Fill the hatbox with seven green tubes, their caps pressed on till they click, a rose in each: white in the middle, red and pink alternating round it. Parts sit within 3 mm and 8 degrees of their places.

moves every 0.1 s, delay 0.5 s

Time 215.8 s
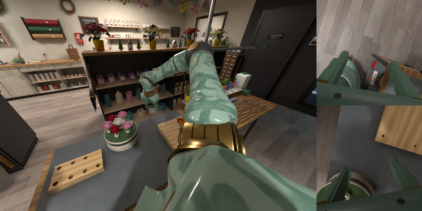C532 R491603397508599514584501445068e536513353 L399573202471594480444500583071e425485151 E434532

R554501501499511500500
R554502500499511500503
R554502500499511500500
R553502500499511501500
R549501500499510501500
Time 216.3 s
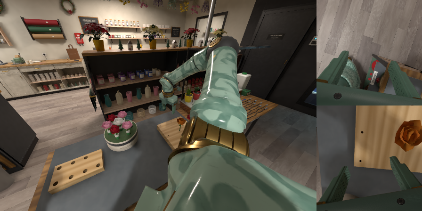C532 R519605397509599510571501429071e552509347 L399573202471594480444500583071e425485151 E434532

R539501500499508500500
R529501500499506500500
R515500500
hold
hold
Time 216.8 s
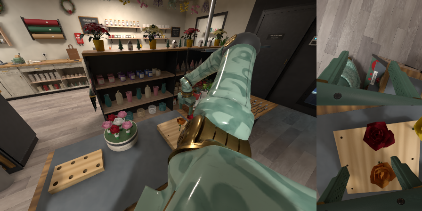C532 R548606397509599506555501416074e561507340 L399573202471594480444500583071e425485151 E434532

hold
hold
R501511500
R502522501
R501528502
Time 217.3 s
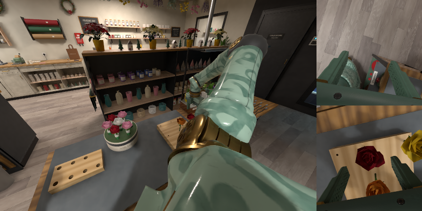C532 R558607397509600505549500413074e565508338 L399573202471594480444500583071e425485151 E434532

R502528502
R502526501
R502522500
R500513500
hold
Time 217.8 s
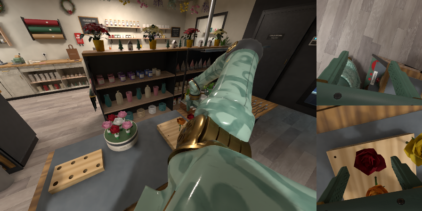C532 R558613397509600505549500413074e565511340 L399573202471594480444500583071e425485151 E434532

hold
R501499500501500500497
hold
R500499500500500500497
hold
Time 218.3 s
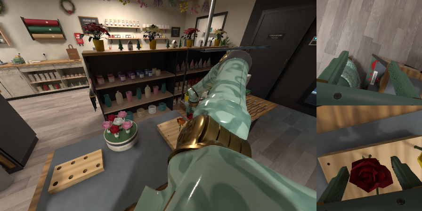C532 R559624398508600504549500413074e564518344 L399573202471594480444500583071e425485151 E434532

R500499500500500500497
hold
R500500499500500500497
hold
R500500500500500500497
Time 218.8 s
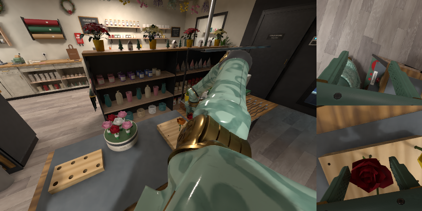C532 R559623398509600505549500413068e564518344 L399573202471594480444500583071e425485151 E434532

hold
hold
hold
R501498500500500500497
R501487500500500500496
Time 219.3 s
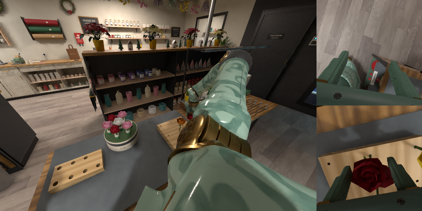C532 R559624398509600505549500413062e564518344 L399573202471594480444500583071e425485151 E434532

R500473500
R498460499
R492454501
R476465508
R459480514500500500497
R450491517499500500496
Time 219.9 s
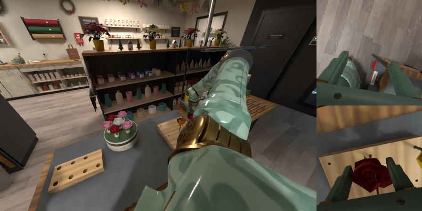C532 R559621398509600505549500413057e564517343 L399573202471594480444500583071e425485151 E434532

R448493516500500500509
R448494512500500501497
R448493506
R447493501
R446493496501500500496
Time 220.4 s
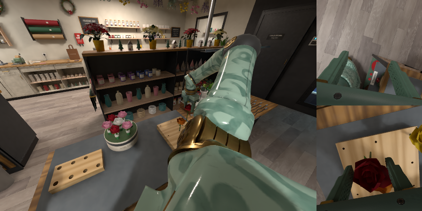C532 R549603401509599505549500413055e561508341 L399573202471594480444500583071e425485152 E434532

R447493491501500500509
R448493486500500501497
R448492485500500501496
R448492485500500501509
R448492484500500501497
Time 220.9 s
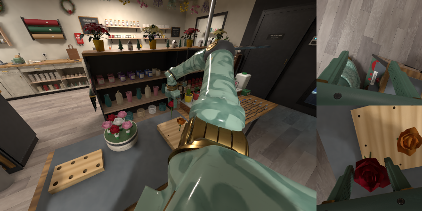C532 R521600406509599504549499413052e549512349 L399573202471594480444500583071e425485151 E434532

R448492484
R448491484500500501496
R449491485500500501509
R449492485
R450492485500500501497
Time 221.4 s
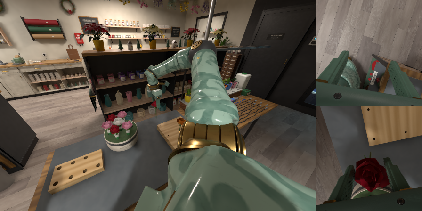C532 R493596400510599505548500413050e536511353 L399573202471594480444500583071e425485151 E434532

R459493487500500501509
R471495491
R486497496
R496498499
hold
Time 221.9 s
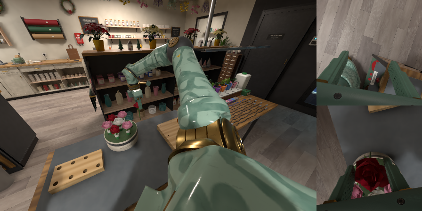C532 R468593392510599505548499412049e516509352 L399573202471594480444500583071e426485151 E434532

hold
hold
hold
R501506501
R501512501
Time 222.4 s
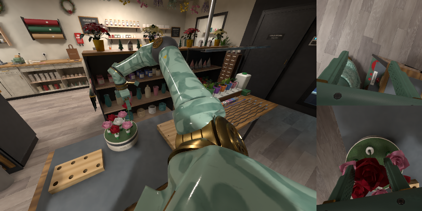C532 R452591387509599505548499412050e505509350 L399573202471594480444500583071e426485151 E434532

R500515501
R500515500501500501500
R500518500
R500522500
R500527500
R500529500500500500500
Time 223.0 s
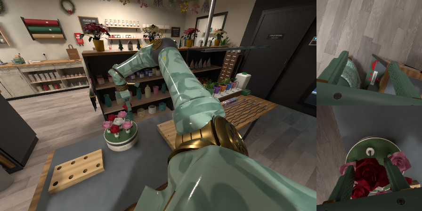C532 R452594387509599505548500412050e504510351 L399573202471594480444500583071e425485151 E434532

R500528500
R500525500
R501519500
R501513500
R500506500
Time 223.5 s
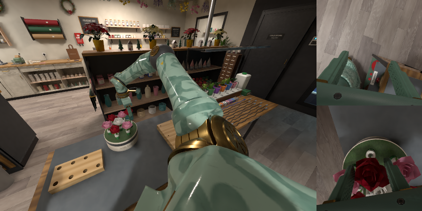C532 R452604387509599505548500412050e502516353 L399573202471594480444500583071e425485151 E434532

R501503500500500500509
R501503500
hold
hold
hold
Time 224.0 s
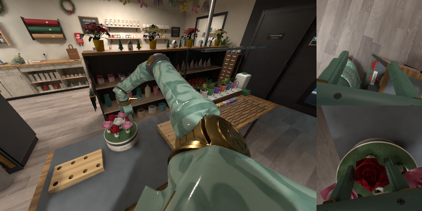C532 R452617387508600505548500412051e500522354 L399573202471594480444500583071e426485151 E434532

R500500500
hold
hold
hold
hold
hold
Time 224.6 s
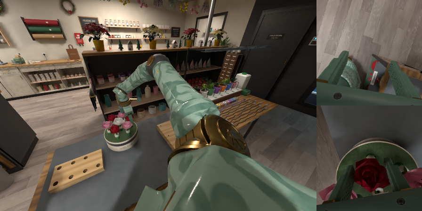C532 R452618387508600505548501412051e499522354 L399573202471594480444500583071e425485151 E434532

hold
hold
R500500500500500500514
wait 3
R501496500
R501487500
R502476500
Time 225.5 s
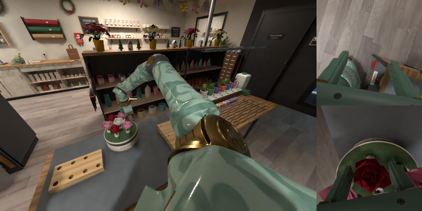C532 R452618387509600505548500412065e499522354 L399573202471594480444500583071e426485151 E434532

R505464502
R511459505
R525469515
R537482524499500499503
R543489528
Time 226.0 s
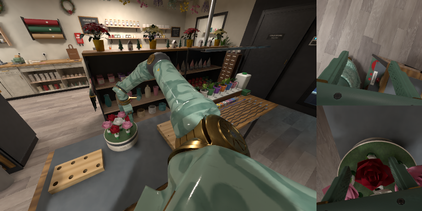C532 R452614387508600505548500412065e500521354 L399573202471594480444500583071e426485151 E434532

R543490528
R542490527
R539490525
R532493520
R522495514501500500503
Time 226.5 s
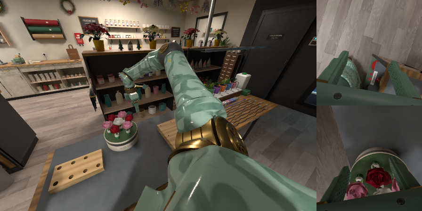C532 R464599395509600505548500413068e510513353 L399573202471594480444500583071e425485151 E434532

R511497507
hold
R500500500500500499500
R500500500
hold
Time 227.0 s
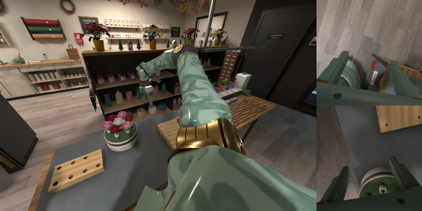C532 R483594408509600505548500412068e523514355 L399573202471594480444500583071e425485151 E434532

hold
hold
hold
hold
hold
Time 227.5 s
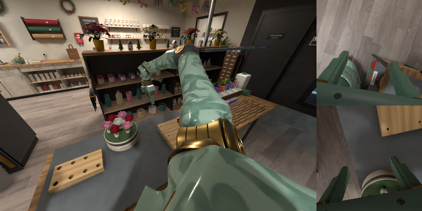C532 R485594410509599505548500413071e525514355 L399573202471594480444500583071e426485151 E434532

hold
hold
hold
hold
hold
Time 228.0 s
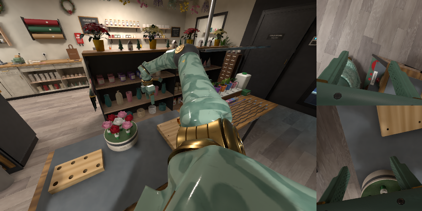C532 R485594410509599505548500413071e525514355 L399573202471594480444500583071e426485151 E434532

hold
hold
hold
hold
hold
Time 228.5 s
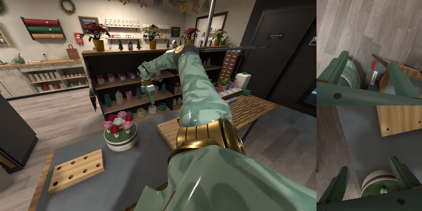C532 R485594410509599505548500413071e525514355 L399573202471594480444500583071e426485151 E434532

done
